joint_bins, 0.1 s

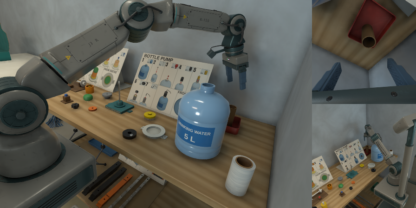R joints 13 55 -40 47 30 68 8, 698 -368 223, 20 -24 -95, 75 66 0, 88. Torso joints 426. Base. Camera -71 -474 429, 76 49 -42, 56 -83 5

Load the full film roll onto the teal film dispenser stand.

130 121 128 140 127 124 121 203 128 128 128 128
